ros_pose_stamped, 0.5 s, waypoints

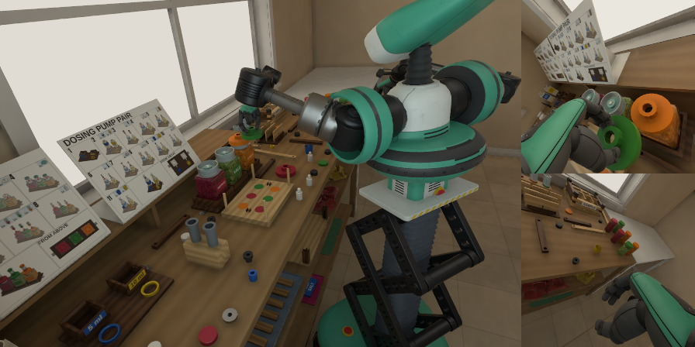R 460 -327 208, 0 -1 -100, 98 -18 0, 32, tips 16 23 125, 23 70 126, 6 70 126, -10 40 66, -22 39 60. L 544 289 230, 0 0 -100, 1 -100 0, 30, tips 14 -23 124, 23 -68 125, 7 -68 126, -10 -43 56, -22 -42 50. Base. Camera -565 710 670, 81 -32 -48, -42 -90 -10
right_pose: {position: {x: 0.4605, y: -0.3266, z: 0.2082}, orientation: {x: 0.768, y: 0.641, z: -0.004, w: 0.002}}
right_gripper: {position: 0.0318}
right_thumb: {thumb_x: 0.0156, thumb_y: 0.0233, thumb_z: 0.1249}
right_index: {index_x: 0.0233, index_y: 0.0697, index_z: 0.1256}
right_middle: {middle_x: 0.0064, middle_y: 0.0704, middle_z: 0.1258}
right_ring: {ring_x: -0.0099, ring_y: 0.0402, ring_z: 0.0658}
right_little: {little_x: -0.0216, little_y: 0.0394, little_z: 0.0597}
left_pose: {position: {x: 0.5441, y: 0.2892, z: 0.2297}, orientation: {x: 1.000, y: 0.004, z: 0.000, w: 0.001}}
left_gripper: {position: 0.0304}
left_thumb: {thumb_x: 0.0140, thumb_y: -0.0228, thumb_z: 0.1242}
left_index: {index_x: 0.0231, index_y: -0.0680, index_z: 0.1252}
left_middle: {middle_x: 0.0073, middle_y: -0.0684, middle_z: 0.1255}
left_ring: {ring_x: -0.0103, ring_y: -0.0428, ring_z: 0.0559}
left_little: {little_x: -0.0219, little_y: -0.0417, little_z: 0.0505}
base: {forward: 0.0000, left: 0.0000, turn_left: 0.000}

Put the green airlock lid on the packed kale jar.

right_pose: {position: {x: 0.4601, y: -0.3264, z: 0.2086}, orientation: {x: 0.767, y: 0.641, z: -0.004, w: 0.002}}
right_gripper: {position: 0.0317}
right_thumb: {thumb_x: 0.0157, thumb_y: 0.0235, thumb_z: 0.1250}
right_index: {index_x: 0.0243, index_y: 0.0698, index_z: 0.1256}
right_ring: {ring_x: -0.0100, ring_y: 0.0402, ring_z: 0.0657}
right_little: {little_x: -0.0214, little_y: 0.0392, little_z: 0.0592}
left_pose: {position: {x: 0.5435, y: 0.3806, z: 0.2375}, orientation: {x: 0.962, y: 0.275, z: -0.003, w: -0.003}}
left_gripper: {position: 0.0154}
left_thumb: {thumb_x: 0.0170, thumb_y: -0.0448, thumb_z: 0.1182}
left_index: {index_x: 0.0216, index_y: -0.0573, index_z: 0.1223}
left_middle: {middle_x: 0.0067, middle_y: -0.0571, middle_z: 0.1215}
left_ring: {ring_x: -0.0107, ring_y: -0.0423, ring_z: 0.0557}
left_little: {little_x: -0.0211, little_y: -0.0407, little_z: 0.0513}
base: {forward: -0.0003, left: 0.0003, turn_left: 0.000}
